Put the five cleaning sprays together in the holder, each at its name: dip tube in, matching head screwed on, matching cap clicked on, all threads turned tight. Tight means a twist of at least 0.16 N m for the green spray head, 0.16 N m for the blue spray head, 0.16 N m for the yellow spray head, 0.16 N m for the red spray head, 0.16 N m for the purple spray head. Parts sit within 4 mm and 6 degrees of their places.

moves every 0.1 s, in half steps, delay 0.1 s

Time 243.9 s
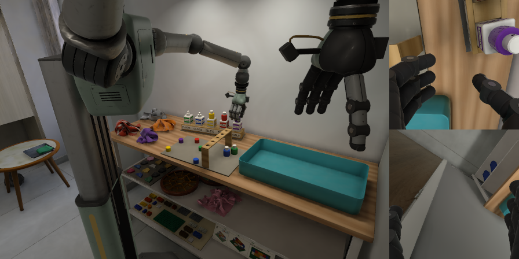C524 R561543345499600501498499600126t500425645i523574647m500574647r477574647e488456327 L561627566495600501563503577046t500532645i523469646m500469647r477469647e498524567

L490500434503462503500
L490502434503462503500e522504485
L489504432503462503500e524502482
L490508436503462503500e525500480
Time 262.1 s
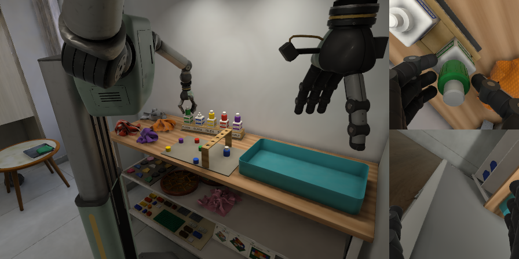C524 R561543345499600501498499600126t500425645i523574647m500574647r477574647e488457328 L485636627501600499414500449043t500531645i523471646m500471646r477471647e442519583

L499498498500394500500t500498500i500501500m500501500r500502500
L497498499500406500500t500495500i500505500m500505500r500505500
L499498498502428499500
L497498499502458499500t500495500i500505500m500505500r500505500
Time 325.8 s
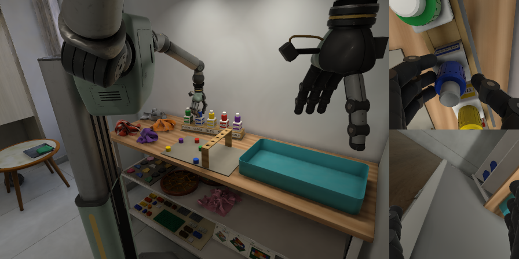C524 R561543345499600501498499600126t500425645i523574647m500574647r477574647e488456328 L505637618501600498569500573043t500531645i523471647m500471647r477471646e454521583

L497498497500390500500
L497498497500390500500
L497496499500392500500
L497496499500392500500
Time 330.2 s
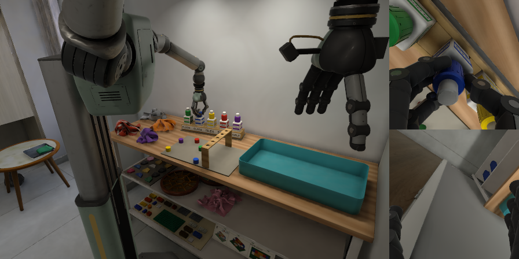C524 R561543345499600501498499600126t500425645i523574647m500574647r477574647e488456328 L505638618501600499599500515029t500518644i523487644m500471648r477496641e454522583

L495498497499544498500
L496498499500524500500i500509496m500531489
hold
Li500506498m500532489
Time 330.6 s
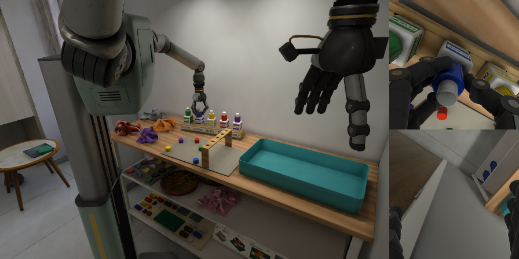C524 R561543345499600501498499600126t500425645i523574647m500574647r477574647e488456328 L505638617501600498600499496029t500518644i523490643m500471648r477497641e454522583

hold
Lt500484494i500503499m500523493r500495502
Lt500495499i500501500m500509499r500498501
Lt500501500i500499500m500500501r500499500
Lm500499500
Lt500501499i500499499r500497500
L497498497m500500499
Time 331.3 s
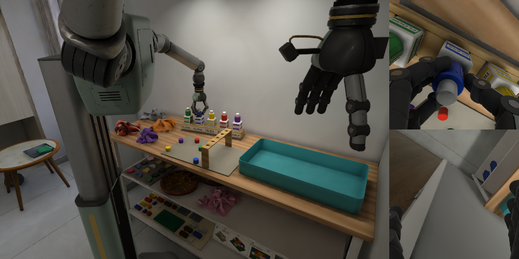C524 R561543345499600501498499600126t500425645i523574647m500574647r477574647e488456328 L505637618501600498600499496033t500519644i523488644m500469648r477498640e454522583

L499498496500502500500t500503500i500497500m500498500r500494502
Lt500508500i500489501m500495499r500483504
Lt500512501i500481503m500492499r500472506
L495498497t500510501i500479503m500493498r500467506
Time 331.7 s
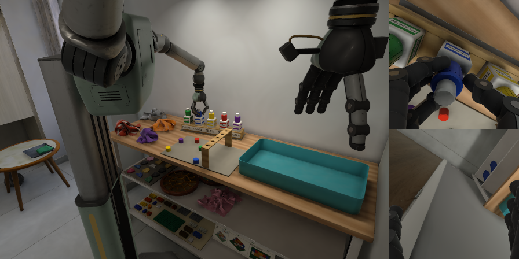C524 R561543345499600501498499600126t500425645i523574647m500574647r477574647e488456328 L506637618501600498600499495040t500523644i523484644m500465648r477492641e454522583

Li500479503m500497499r500468505
Li500492501m500501500r500487502
L497494497i500501500m500504500r500502500
L499480496i500505500m500505500r500508500
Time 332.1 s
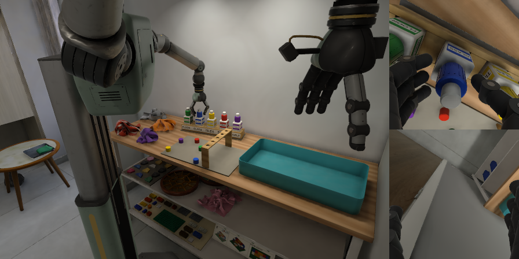C524 R561543345499600501498499600126t500425645i523574647m500574647r477574647e488456328 L505638618501600498600499495052t500531645i523464647m500462647r477462647e454522583

L499466496i500505500m500504500r500507500
L499452496m500504500
L496450489t500499500m500501500
L494466466i500503500m500504500r500503500
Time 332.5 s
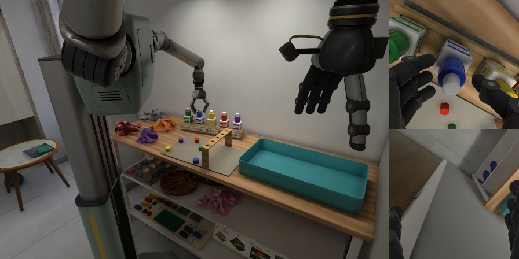C524 R561543345499600501498499600126t500425645i523574647m500574647r477574647e488456328 L505630617501600499600499495047t500531645i523470647m500466647r477469647e451515584

L489488438m500505500
L487496414t500499500i500502500
L485498400t500497500m500501500
L486500395t500499500m500501500
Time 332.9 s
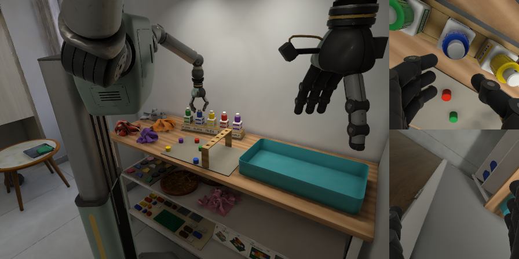C524 R561543345499600501498499600126t500425645i523574647m500574647r477574647e488456328 L503627603501600499600499494042t500530645i523472647m500470647r477472647e448507583

L485506393499500498500m500501500
L486520397
L487540406
L490562423m500501500
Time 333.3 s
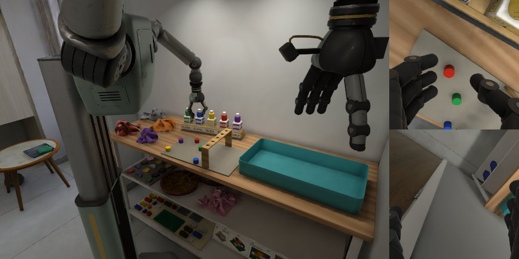C524 R561543344499600501498499600126t500425645i523574647m500574647r477574647e488456328 L501631581501600499600499494040t500529645i523472647m500471647r477472647e447506583

L491582440
L493584464
L496574480
L498556492
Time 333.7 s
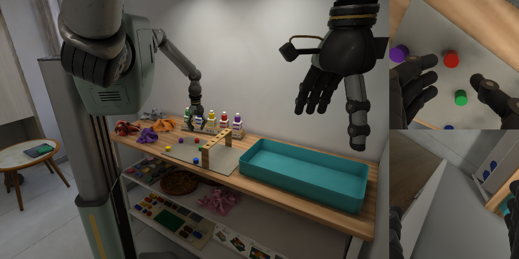C524 R561543345499600501498499600126t500425645i523574647m500574647r477574647e488456328 L500646570501600498600499495040t500529645i523472647m500472647r477472647e451517584

L497538497
L497518497
hold
L499498498
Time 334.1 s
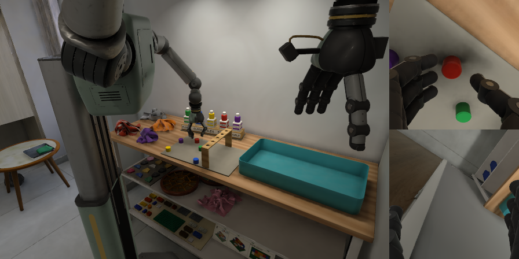C524 R561543345499600501498499600126t500425645i523574647m500574647r477574647e488456328 L500655569501600498600499495040t500529645i523472647m500472647r477472647e453524583

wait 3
L498498501
hold
L498498501
hold
hold
L496508495501500502500
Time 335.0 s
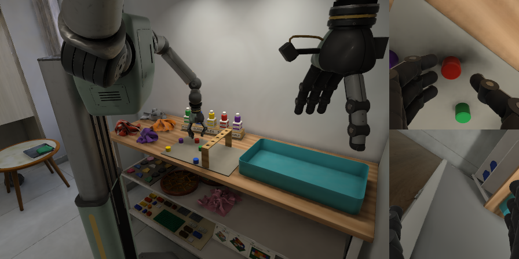C524 R561543345499600501498499600126t500425645i523574647m500574647r477574647e488456328 L500655570501600498600499495040t500529645i523472647m500472647r477472647e453524583

L494518494
L494528494
L495534497
L497530499
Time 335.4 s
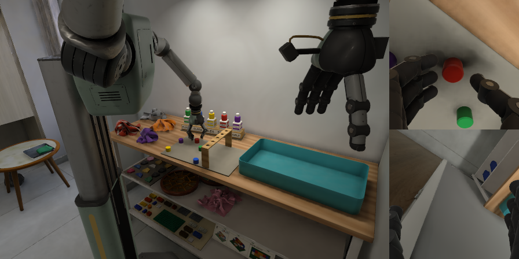C524 R561543345499600501498499600126t500425645i523574647m500574647r477574647e488456328 L499660569500600498600499495040t500529645i523472647m500472647r477472647e454529582

L497520499
L497508499
hold
hold
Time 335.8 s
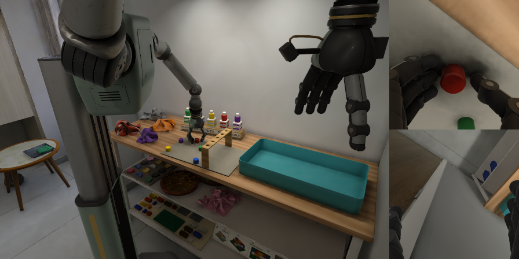C524 R561543345499600501498499600126t500425645i523574647m500574647r477574647e488456328 L499664569500600498600499495040t500529645i523472647m500472647r477472647e454531582

Lt500497500i500504500m500504500r500504500
Lt500495500i500505500m500505500r500505500
Li500505500m500505500r500505500
Lt500495500i500505500m500505500r500505500
Lt500496500i500505500m500505500r500505500
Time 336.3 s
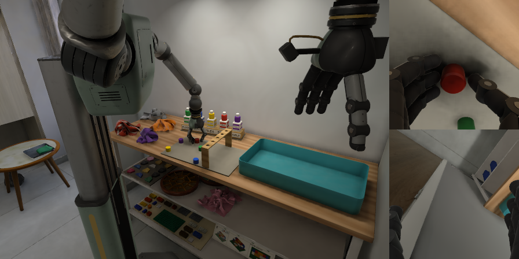C524 R561543345499600501498499600126t500425645i523574647m500574647r477574647e488456328 L499664569500600499600499495031t500525645i523476647m500476647r477477647e454531582

Lt500496500m500505500
Lt500498499i500501499m500501499r500501499
Lt500495498i500501499m500503499r500502499
Lt500492497i500502499m500504498r500503499
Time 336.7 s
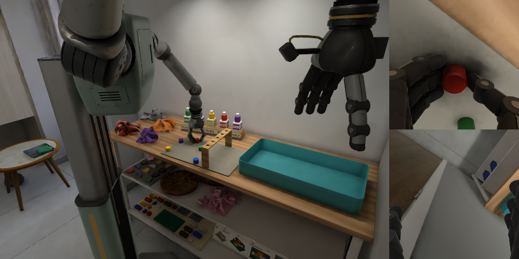C524 R561543345499600501498499600126t500425645i523574647m500574647r477574647e488456328 L499664569500600499600499495027t500523645i523480646m500478647r477480646e454531582

Lt500493498
Li500503499m500506498
Li500502500m500508498
Li500502500r500501500
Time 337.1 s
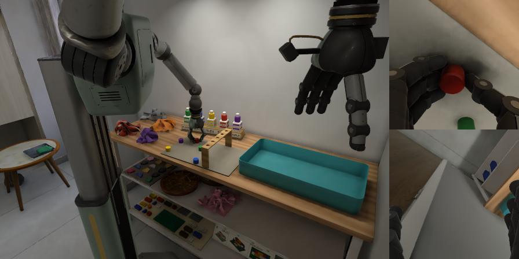C524 R561543345499600501498499600126t500425645i523574647m500574647r477574647e488456328 L499664569500600499600499495026t500520644i523482645m500477647r477483646e454531582

Lm500509498
Lt500495499r500501500
L497490499
L497474499
L500448500
L503424501
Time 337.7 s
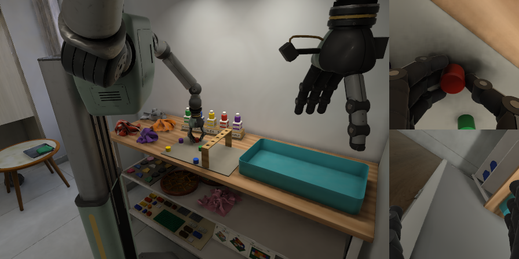C524 R561543345499600501498499600126t500425645i523574647m500574647r477574647e488456328 L499660569500600499600500495025t500520644i523484645m500478647r477484646e453527583

L508406504
L515396508500498500500
L524396516
L534402523
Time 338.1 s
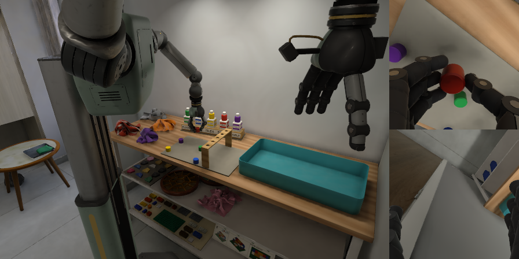C524 R561543345499600501498499600126t500425645i523574647m500574647r477574647e488456328 L501643570501600499600499495025t500520644i523484645m500478647r477484646e451515584

L548414531
L563428539500498500500
L576452547
L586474553501498502500
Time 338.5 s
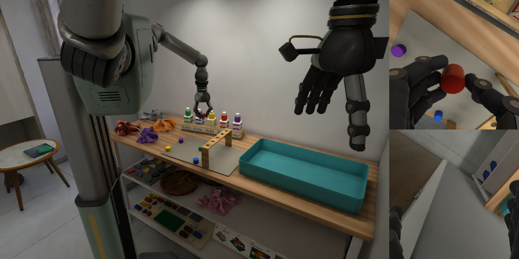C524 R561543345499600501498499600126t500425645i523574647m500574647r477574647e488456328 L513622578501600499600499496025t500520644i523484645m500477647r477484646e451513584

L591488555
L591496555500498500500e574588483
L581500550e583564478
L575500544e586546473
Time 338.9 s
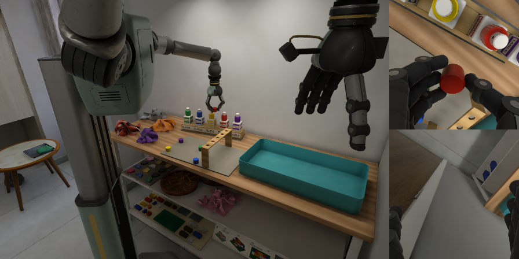C524 R561543345499600501498499600126t500425645i523574647m500574647r477574647e488456328 L531620589500600498600500497025t500520644i523484645m500478647r477484646e461527582

L555502533503500501500e578526473
L534506521e557510480
L518504511
hold
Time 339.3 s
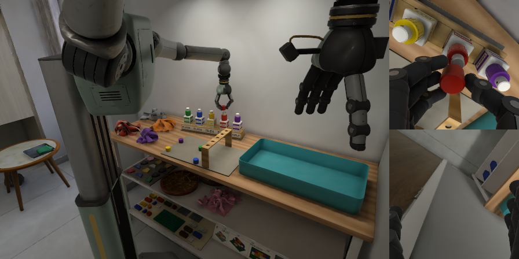C524 R561543345499600501498499600126t500425645i523574647m500574647r477574647e488456327 L544621597500600498600500497025t500520644i523484645m500478647r477484646e477533577

hold
hold
hold
hold
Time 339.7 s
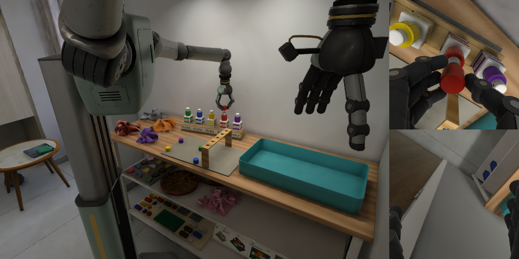C524 R561543345499600501498499600126t500425645i523574647m500574647r477574647e488456327 L544621598500600499600500497025t500520644i523484645m500478647r477484646e477533577

hold
L497498497
hold
hold
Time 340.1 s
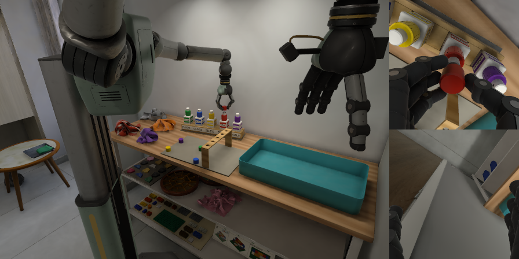C524 R561543345499600501498499600126t500425645i523574647m500574647r477574647e488456327 L544622597500600499600500497025t500520644i523484645m500478647r477484646e477533577

Li500501500m500510498r500501500
hold
L497500497
L499504496501500502500
L499510498499500504500
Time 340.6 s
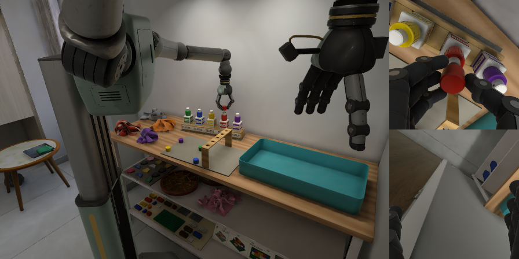C524 R561543345499600501498499600126t500425645i523574647m500574647r477574647e488456327 L544622597500600499600500498025t500521644i523485645m500478647r477485646e478533577

L499512498499500504500
L500512500e523500493
L499512498501500502500
L497512499
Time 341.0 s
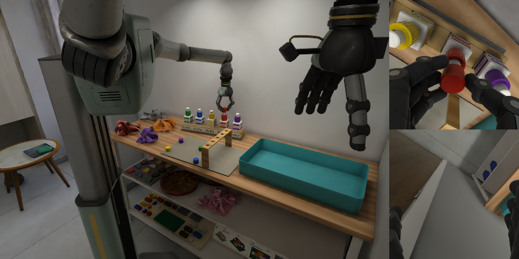C524 R561543345499600501498499600126t500425645i523574647m500574647r477574647e488456327 L545625598497600499600503498025t500521644i523485645m500478647r477485646e481534575

L495516497
L497518499
L497516499
L497510497
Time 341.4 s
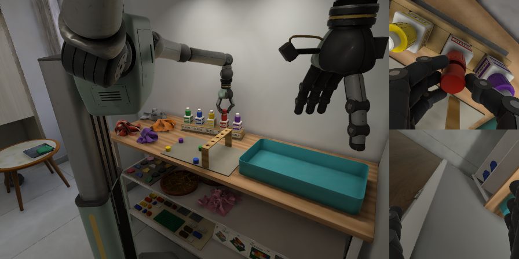C524 R561543345499600501498499600126t500425645i523574647m500574647r477574647e488456327 L545629598496600499600503498025t500521644i523485645m500478647r477485646e482536574

hold
L499500496
hold
hold
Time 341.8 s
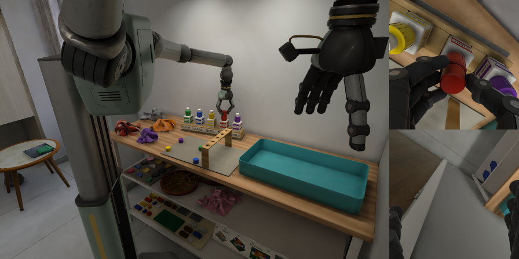C524 R561543345499600501498499600126t500425645i523574647m500574647r477574647e488456327 L545630598497600499600503498025t500520644i523485645m500478647r477485646e482536574

Lt500496499m500508498
Lt500499500m500503499
Lt500501500m500499500
Li500499500r500499500
Lt500501500i500498500m500499500r500498500
Lt500501500
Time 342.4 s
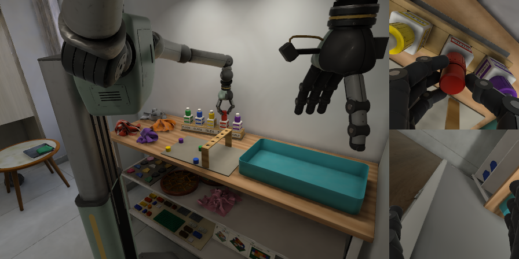C524 R561543345499600501498499600126t500425645i523574647m500574647r477574647e488456327 L545630598496600499600504498028t500522644i523484645m500476647r477484646e482536574

Lt500504500i500496500m500497500r500496500
Lt500507500i500491500m500494499r500491500
Li500491501m500496500r500491501
Lm500499499
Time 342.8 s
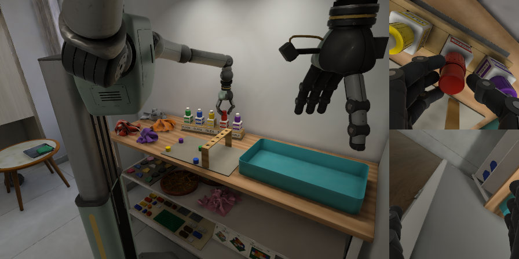C524 R561543345499600501498499600126t500425645i523574647m500574647r477574647e488456327 L545630598497600499600503498037t500527644i523477646m500472647r477477646e482536574

Li500496501r500496501
hold
L497496499
L497486499499500498500r500499500
L496474499501500496500
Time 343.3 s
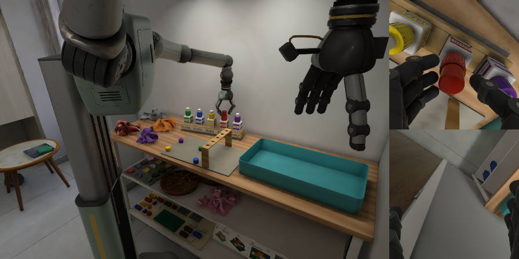C524 R561543345499600501498499600126t500425645i523574647m500574647r477574647e488456327 L545630598497600499600503498038t500529644i523474647m500473646r477474647e482536574

L496468499500500494500
L493470498500500494500
L480480498
L468488499
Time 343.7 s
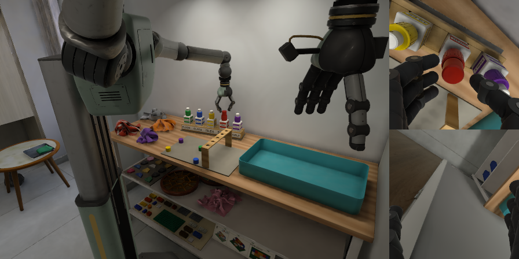C524 R561543345499600501498499600126t500425645i523574647m500574647r477574647e488456327 L543624598501600499600499498038t500529644i523474647m500473646r477473647e476532578

L466496500
L470502499
L480510498
L491516499
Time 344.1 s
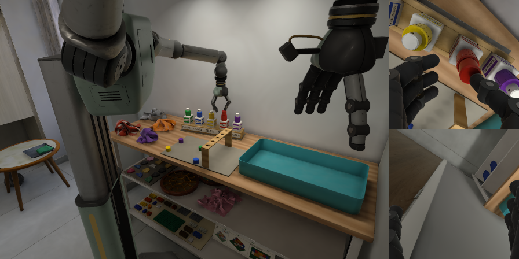C524 R561543345499600501498499600126t500425645i523574647m500574647r477574647e488456327 L538624598501600499600499498039t500529644i523474647m500473646r477473647e470530580

L495524497t500499501
L493530498
L491532499
L489536499
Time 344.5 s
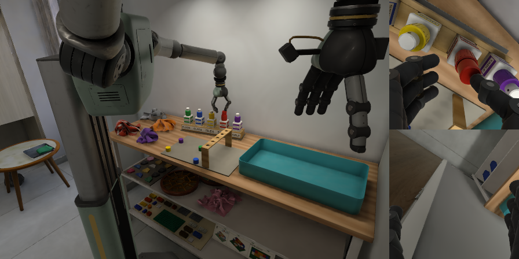C524 R561543344499600501498499600126t500425645i523574647m500574647r477574647e488456328 L539625598504600499600496498038t500529644i523474647m500473646r477473647e470530580

L489536499t500499502
hold
L487526500t500500503
L487514500
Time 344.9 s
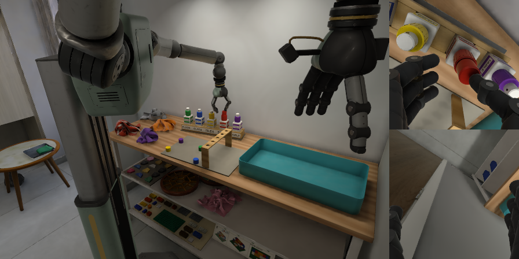C524 R561544344499600501498499600126t500425645i523574647m500574647r477574647e489456328 L539625598505600499600495498038t500528644i523474647m500473646r477473647e469530580

L490504501
L494496500t500499502
L508494498
L524496497
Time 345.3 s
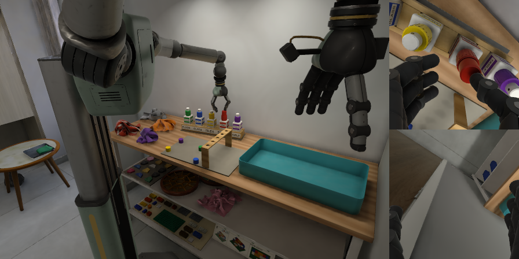C524 R561543345499600501498499600126t500425645i523574647m500574647r477574647e488456328 L538624598502600499600498498038t500529646i523474647m500473646r477473647e469530580

L530500495
L526506496t500500499
L516512497
L503520497t500500498
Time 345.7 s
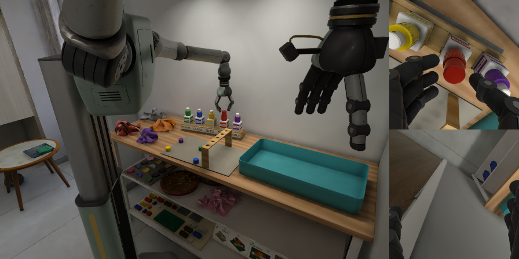C524 R561543345499600501498499600126t500425645i523574647m500574647r477574647e488456328 L545625598501600498600499497038t500528646i523474647m500473646r477473647e476533577

L495522497
L495522497
hold
L497502499
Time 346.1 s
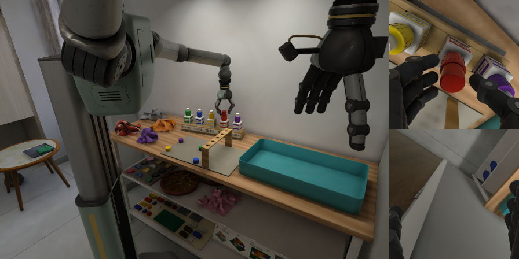C524 R561543345499600501498499600126t500425645i523574647m500574647r477574647e488456327 L544630598501600499600499498038t500528645i523474647m500473646r477473647e478535576

hold
Lt500497500i500503500m500503500r500504500
L497498497t500495500i500505500m500504500r500505500
Lm500504500r500505500
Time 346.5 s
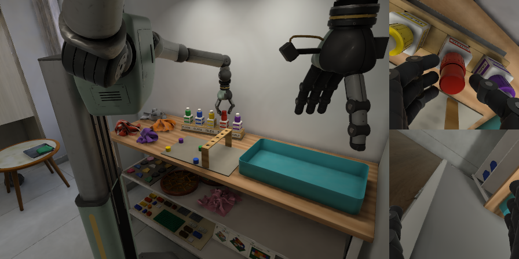C524 R561543345499600501498499600126t500425645i523574647m500574647r477574647e488456327 L544630598501600499600499498034t500526645i523475647m500475646r477476647e478535576

Lt500495500i500505500m500504500r500505500
Lt500495500i500504500m500504500r500504500
Lm500504500
Lt500499500i500501500m500501500r500501500
Lt500497498i500501499m500502499r500501499
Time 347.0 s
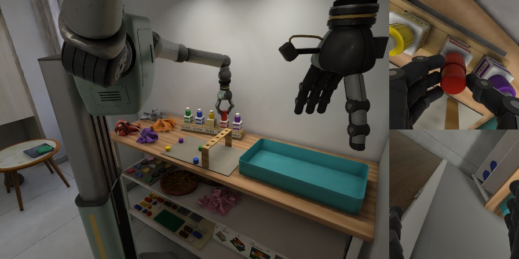C524 R561543345499600501498499600126t500425645i523574647m500574647r477574647e488456327 L544630598501600499600499498027t500522645i523481646m500478647r477481647e478535576

Lt500493498i500502499m500504499r500503499
hold
L497496499t500493498i500503499m500506498r500503499
L497494499m500507498r500503499
